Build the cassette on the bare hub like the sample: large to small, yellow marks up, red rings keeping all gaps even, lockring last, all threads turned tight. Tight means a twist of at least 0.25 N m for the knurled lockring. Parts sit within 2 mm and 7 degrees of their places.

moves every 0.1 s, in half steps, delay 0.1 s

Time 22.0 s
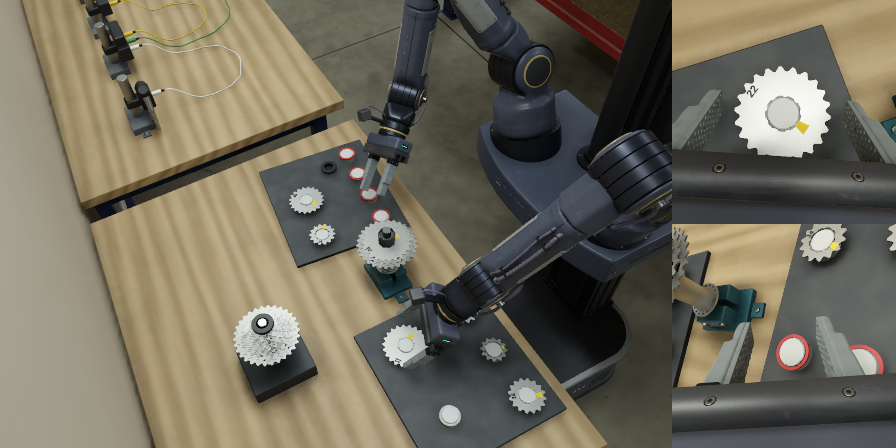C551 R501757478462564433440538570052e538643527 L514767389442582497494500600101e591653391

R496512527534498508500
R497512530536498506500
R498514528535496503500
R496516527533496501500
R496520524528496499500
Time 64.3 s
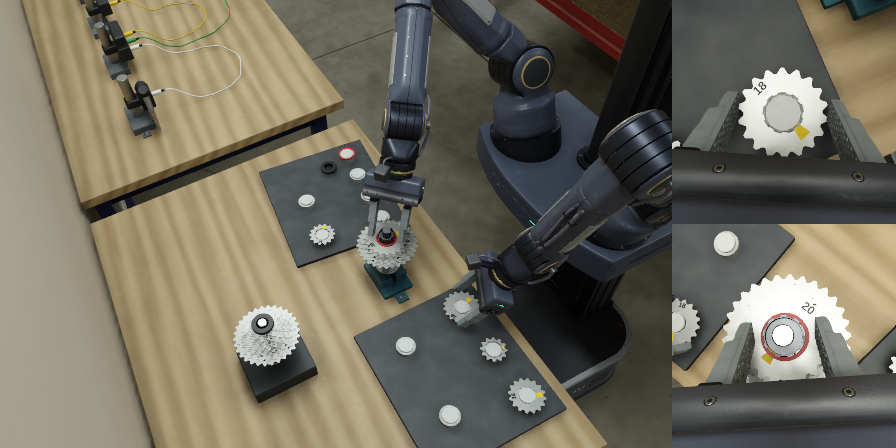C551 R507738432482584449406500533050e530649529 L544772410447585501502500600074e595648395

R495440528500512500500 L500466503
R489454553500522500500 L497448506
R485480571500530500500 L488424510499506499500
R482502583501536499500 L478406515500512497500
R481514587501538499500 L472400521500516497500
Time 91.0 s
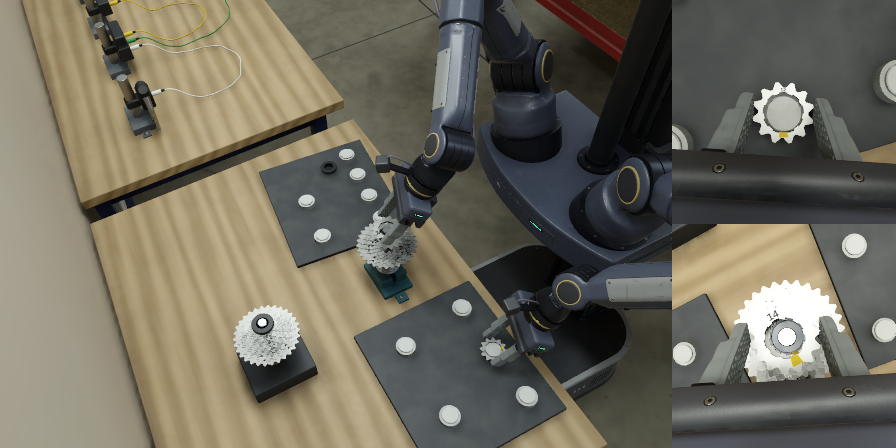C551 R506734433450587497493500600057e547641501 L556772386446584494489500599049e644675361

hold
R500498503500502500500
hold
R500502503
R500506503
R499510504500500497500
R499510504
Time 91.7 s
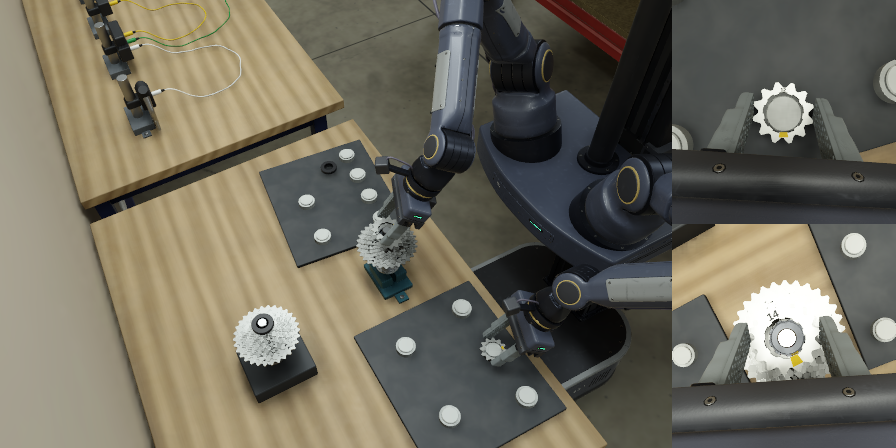C551 R506735433451587497494500600057e547642500 L556772386446584494489500599049e644675361

R500508503500500500500
R500508503
R500506503
R503502503
R503502503
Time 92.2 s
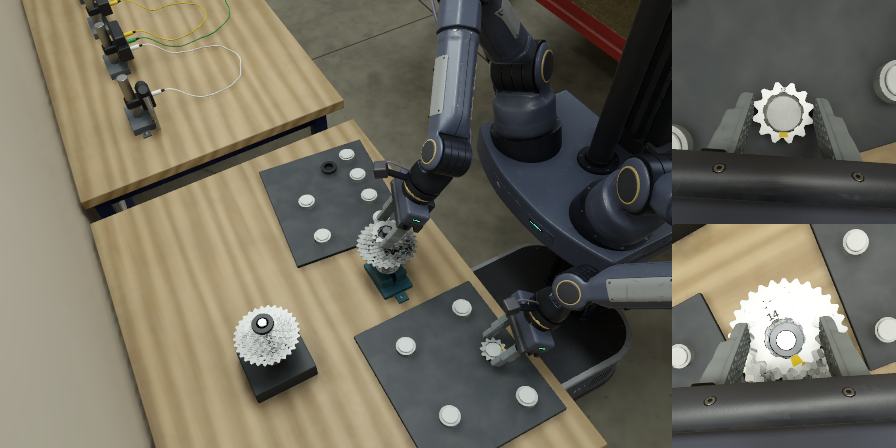C551 R506737433451587498494499600057e546642499 L556772386446584494489500599049e644675361

R503502503
R502502504499500501500
R502504504499500504500
R500498503500500500500
R500496500500500500500
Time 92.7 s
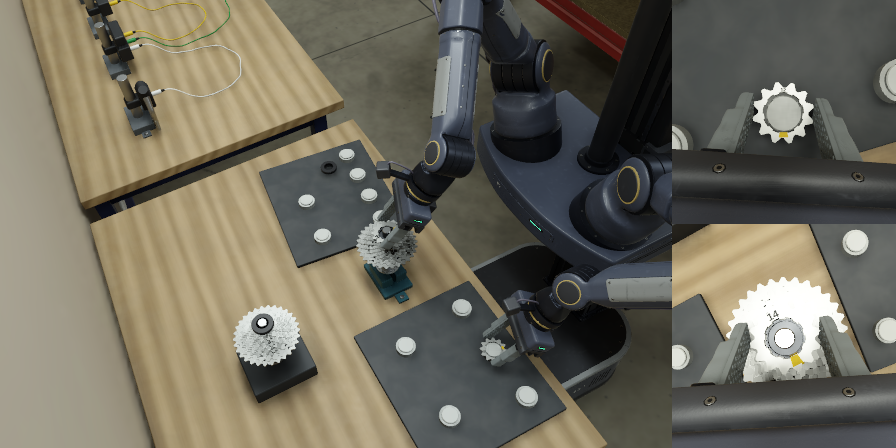C551 R506738433450587497494499600057e547642499 L556772386446584494489500599049e644675361

hold
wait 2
R500498503
hold
R500490503
R501482501499500499500
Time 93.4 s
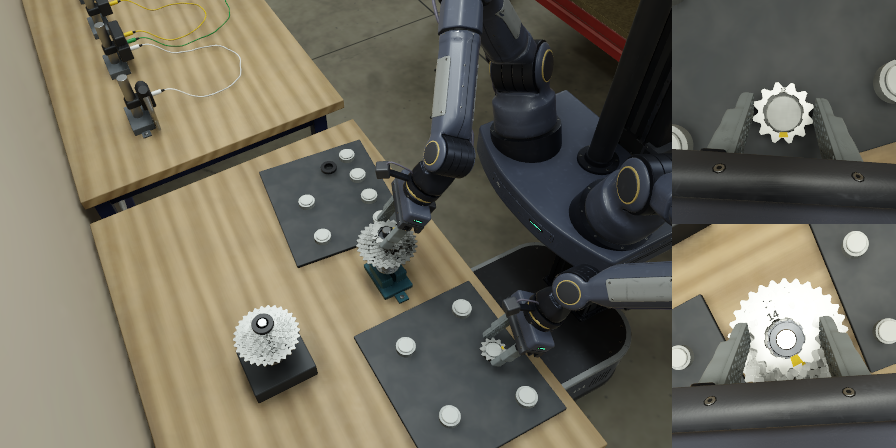C551 R506737433450586497494499600057e547642499 L556772386446584494489500599049e644675361

R503480503498500496500
R502484504
R500490503
hold
hold
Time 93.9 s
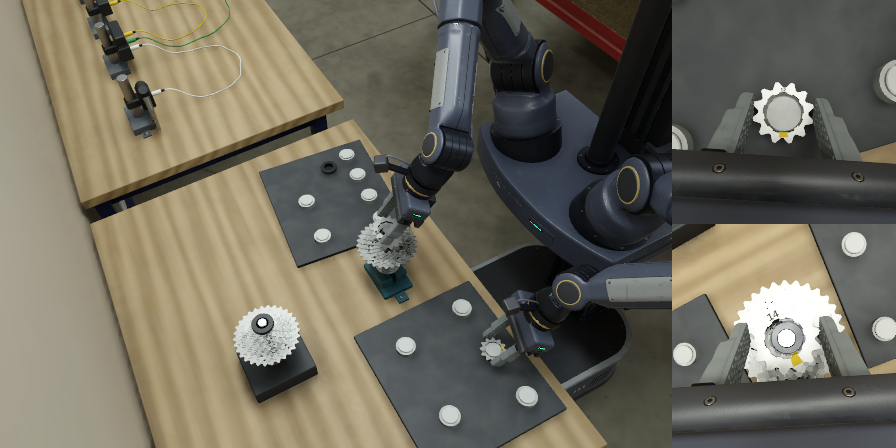C551 R506733433451587497494500600057e547641501 L556772386446584494489500599049e644675361

hold
hold
hold
R500500506
R499500507
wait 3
R501500501
R501504501
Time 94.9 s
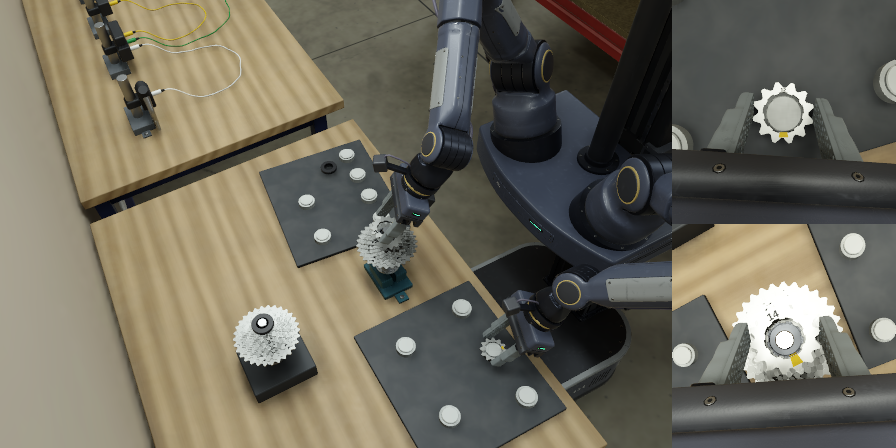C551 R506734434451587497494500600057e547641501 L556772386446584494489500599049e644675361

R500508503
R500510506
R500510506
R502508504
R500506503
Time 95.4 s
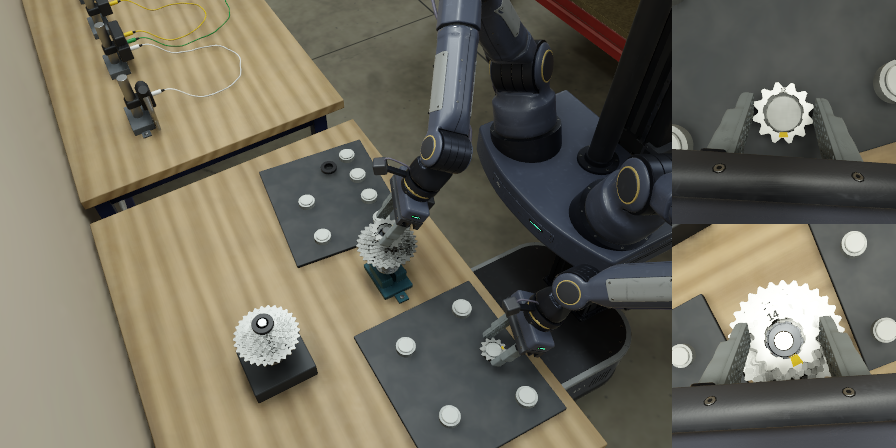C551 R506736434451587497494500600057e546642500 L556772386446584494489500599049e644675361

R501504501
R503502503
R503500503
R503502503500500503500
hold
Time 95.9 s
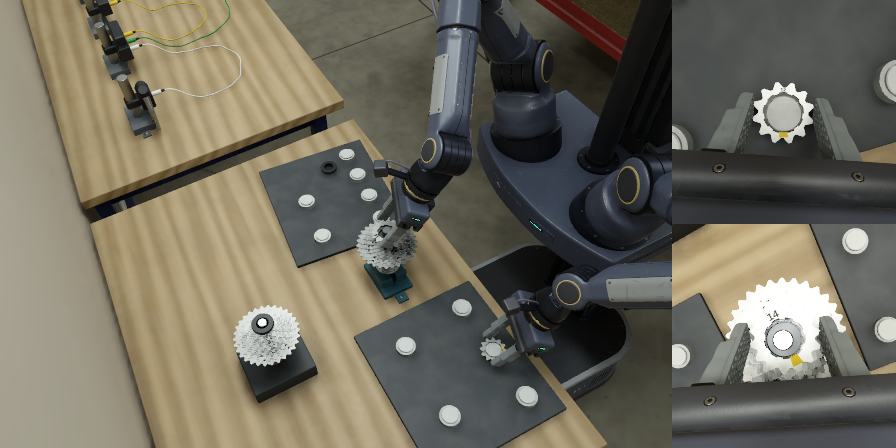C551 R506737434451587497494500600057e547642500 L556772386446584494489500599049e644675361

R501504501500500506500
R500498503500500500500
hold
hold
R500498503
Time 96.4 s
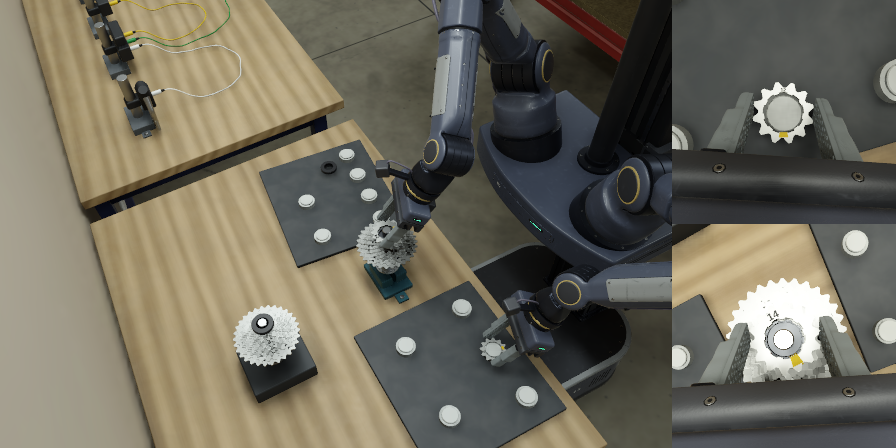C551 R506737434450587497494500600057e547642500 L556772386446584494489500599049e644675361

hold
hold
hold
R501498501500498500500
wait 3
R503498500
hold
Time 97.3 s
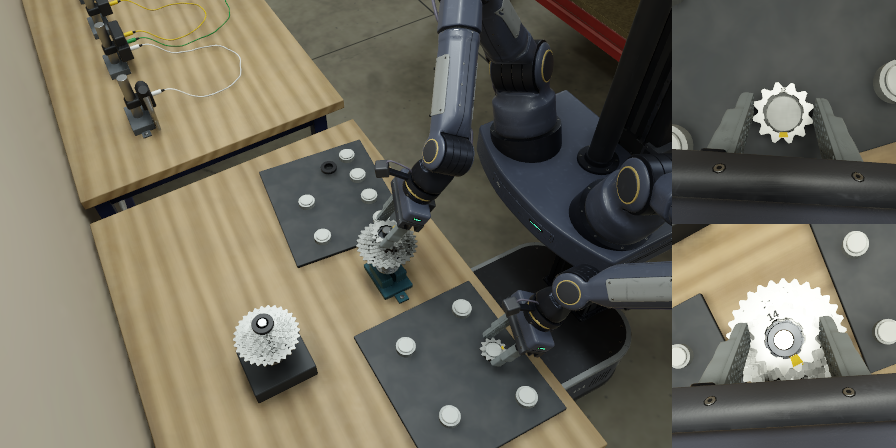C551 R506737433450587497493500600057e547642499 L556772386446584494489500599049e644675361

hold
hold
R502500504500500497500
R503500503
hold
R503500503
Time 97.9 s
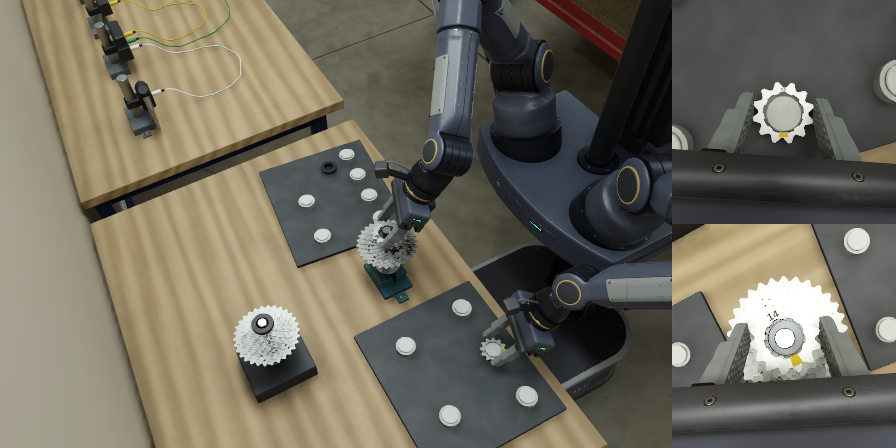C551 R506737433451587497493500600057e546642499 L556772386446584494489500599049e644675361

hold
R503502503
R503502503500500503500
R503502503
R501502501499500504500
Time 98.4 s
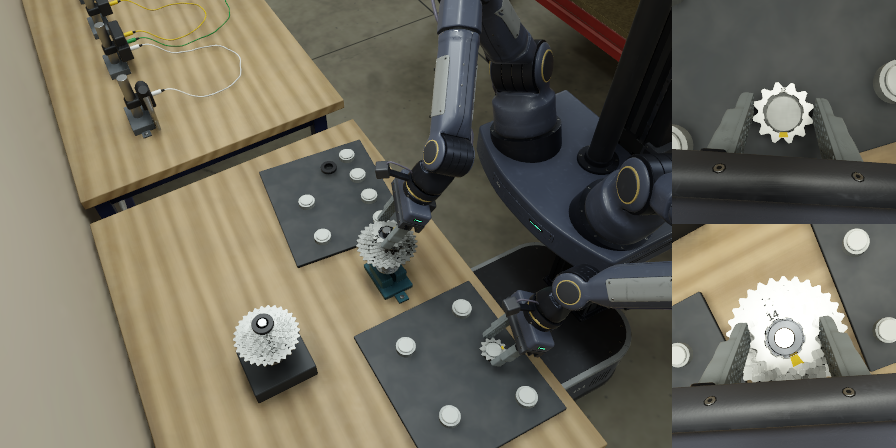C551 R506738433450586497493500600057e547642499 L556772386446584494489500599049e644675361

R501502501499500504500
R503500503499500504500
R503500503
R501500501500500503500
hold
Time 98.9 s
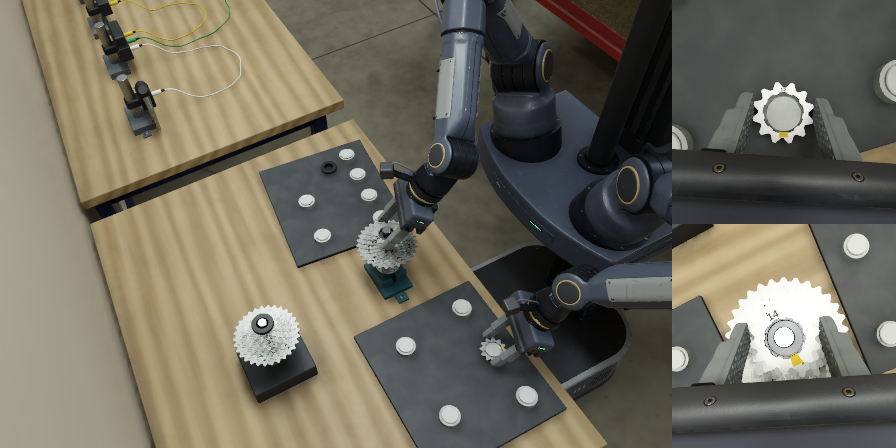C551 R506738433447585496493500600057e548642498 L556772386446584494489500599049e644675361

hold
R503500503499500499510
R503500503499500499509
hold
hold
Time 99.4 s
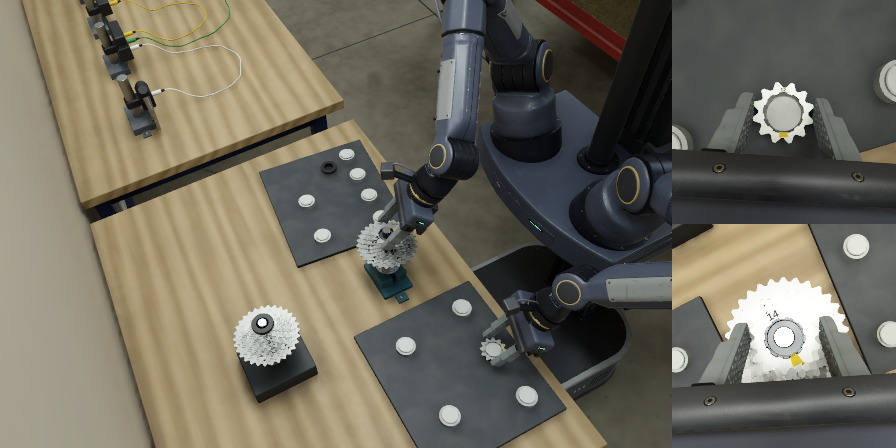C551 R506739433446584496493500600061e548642498 L556772386446584494489500599049e644675361

R500492503
R499470504 L500492503
R497448509500500500496 L500482503
R488450536500494494500 L499464504
R478466567500488489496 L493448510
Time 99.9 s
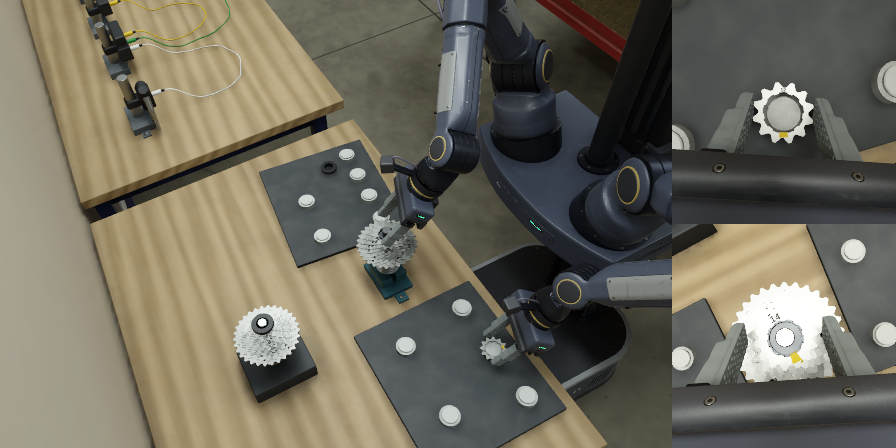C551 R506732434447585496492500600062e549639505 L556769386446584494489500599049e643670364

R468490589501484484500 L474434530500496500500
R467508596502480483497 L455428548500492497500e454450531
R464522596504480482500 L443428557500490497500
R466528594505480483500 L441428560500490497500
R467536593505480483500 L439428561501490499500
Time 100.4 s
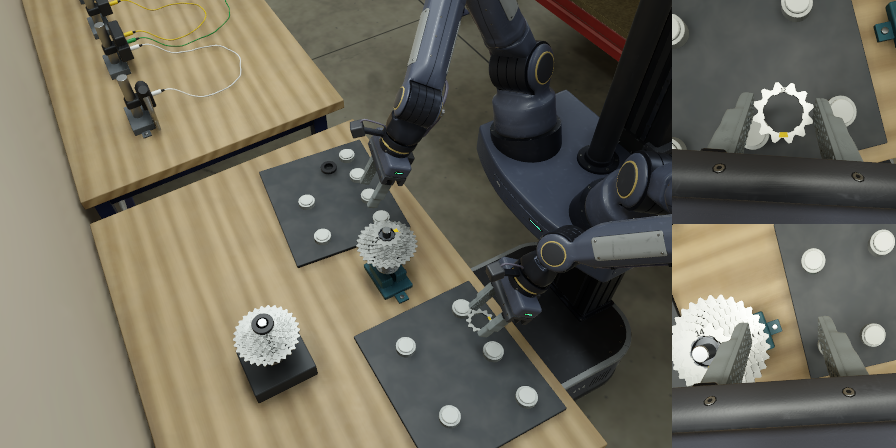C551 R497732458462592490476500597055e546637527 L546751396448585491483500598049e632656373

R467540590505480483500 L442430561501490499500
R466546589505480483500 L441432562500490497500e435494513
R467548584507480484500 L441440562500490497500e427502510
R465552586509478484500 L434448567501490499500e411508515
R465552586509478484500 L428460570501488499500e399512522
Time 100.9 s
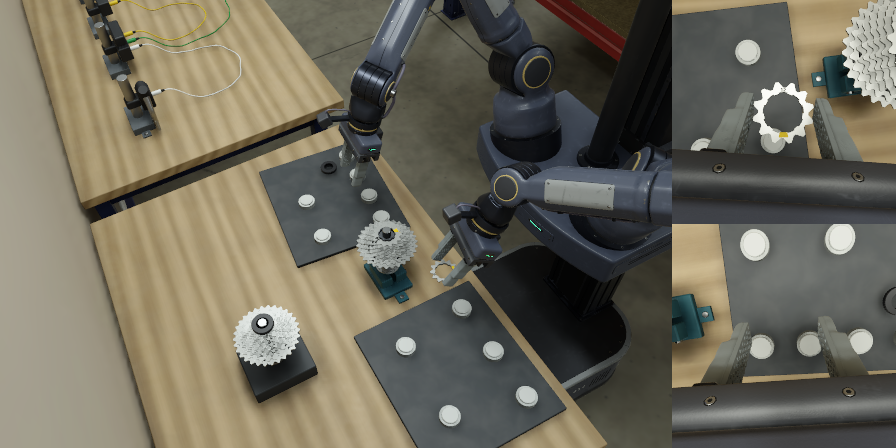C551 R488745482479597490458500591055e539642538 L529733413452586486473500596049e613654377

R467550584509480484500 L425478570501490499500e392520530
R467550584509480484500 L427492568501490499500e395524535
R467550584508480486500 L437500561500492500500e408524539
R470548579510482487500 L449504548500494500500e429522534
R475546567510484490500 L468510531500496500500
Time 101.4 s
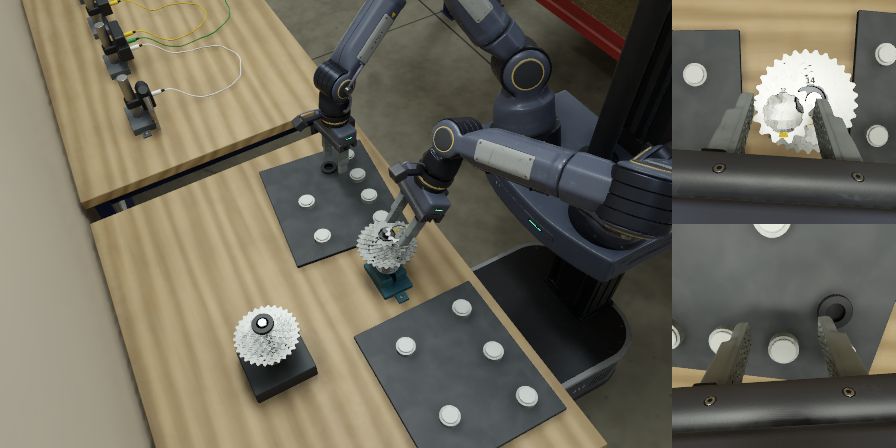C551 R478759505495600495442501581055e529653546 L510730431455588483464500593049e587660387

R480542550507488493500 L488516513
R491532527504494496500 L500510503
R500522511
R501510501
hold
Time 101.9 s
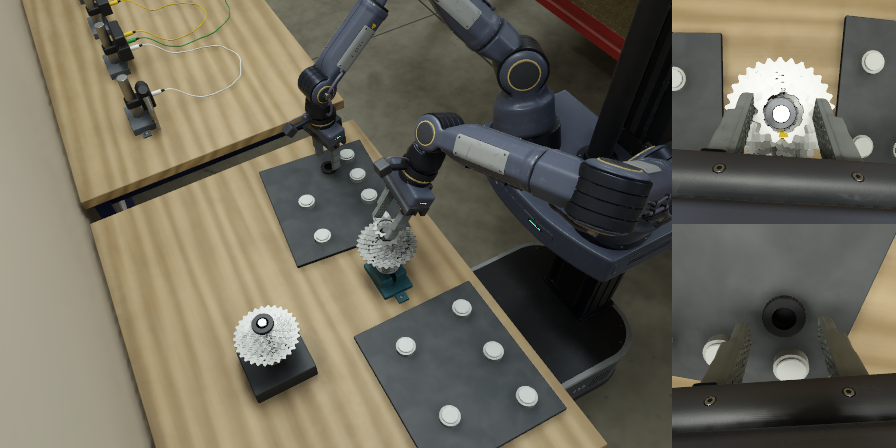C551 R474768515501600499436501577055e524659547 L506733434455588482463500593049e584661388

hold
hold
hold
R501498499500498500500
R504496496
hold
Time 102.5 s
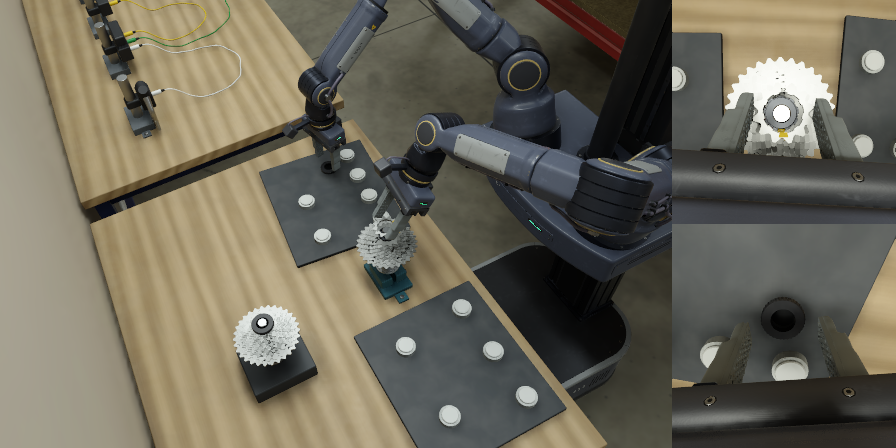C551 R474769514501600500436501576055e524659547 L506733434455588482463500593049e584661388

hold
hold
R501500499 L501502499
R500504500501500501500 L503506497
R500508500 L504508498
R503508500 L503510500500498500500
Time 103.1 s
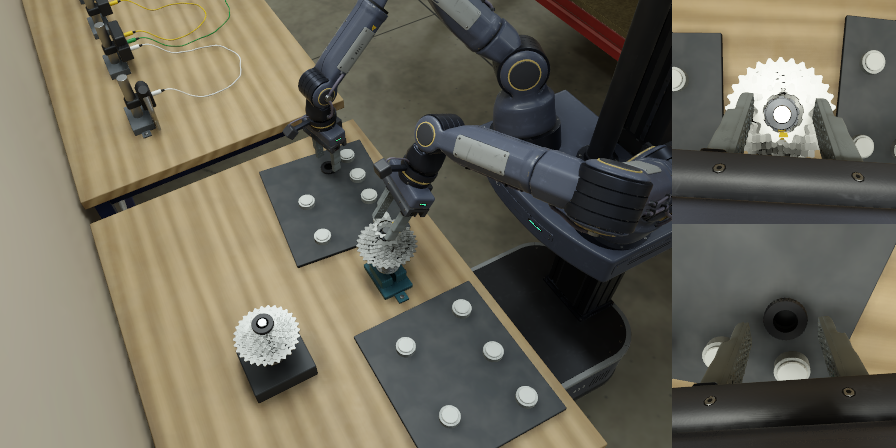C551 R474769514500600500436500576055e523659547 L506734433455588482463500593049e584662388

R503508500 L503510500
R503508500 L503508500
R503508500 L503506500
R503510500 L503506500
R501510499 L503504500
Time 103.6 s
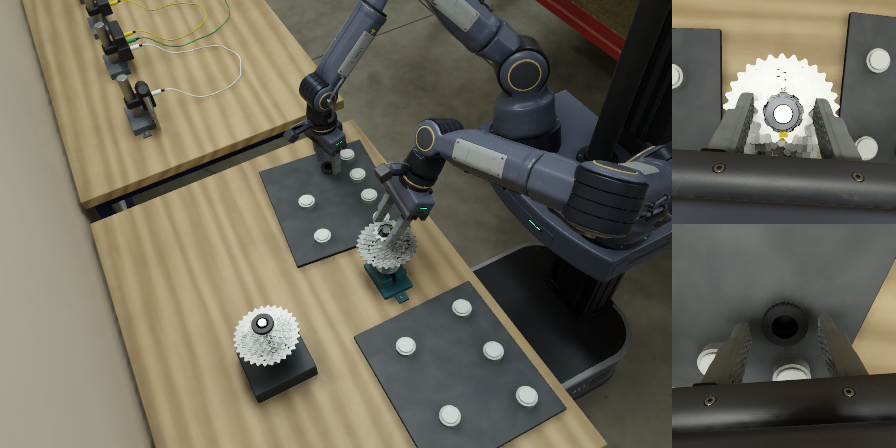C551 R474772514500600500436500576055e522660546 L506736433456588482462500593049e583663388

R501510499 L503502500
R503506500
R503502500 L503500500499500504500
R503498500500500500460 L503500500497500509500
R503498500500500500460 L503500500496500510500
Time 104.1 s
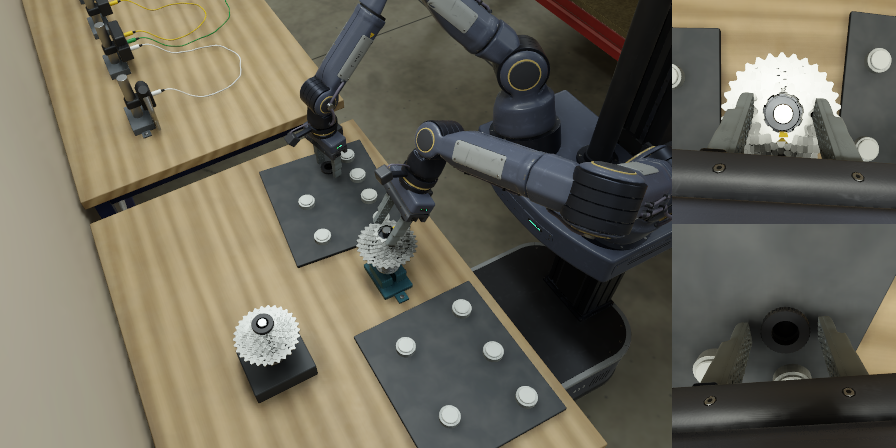C551 R474774514500600500436500576055e521662546 L507737433454587481462500593049e583662388

R501498499500500500460 L503500500497500509500
hold
L503500500
R503498500499500501460
R501498501499500501490
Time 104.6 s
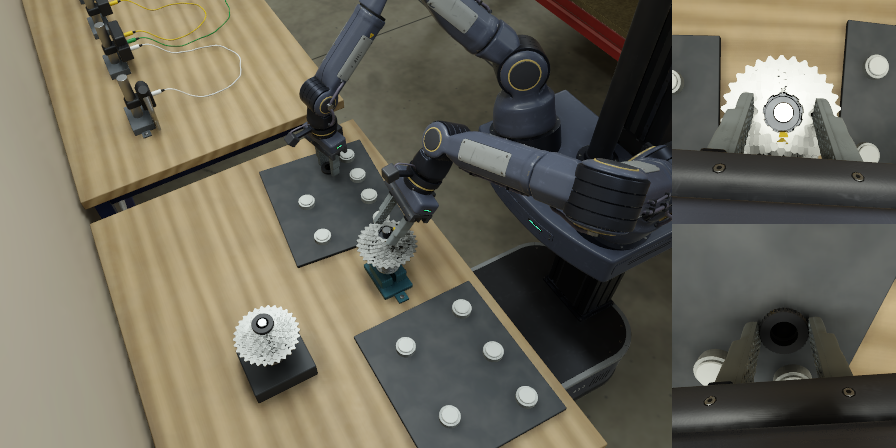C551 R474774514500600500436500576040e521662546 L507738434450584480462500593049e583662388

R501498501500500500490
R503498500500500500490
hold
hold
hold
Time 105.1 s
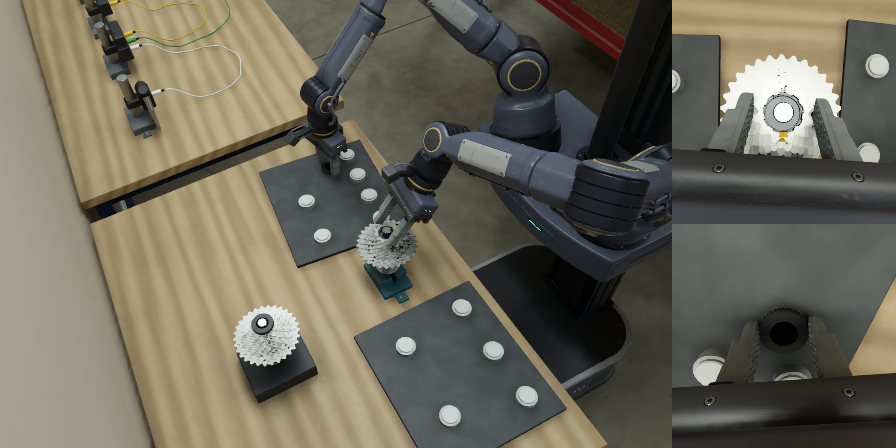C551 R474774514500600500436500576040e522661546 L507738434450584480462500593049e583662388

hold
hold
hold
hold
L503498500500500500510
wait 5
R501494499 L501486499
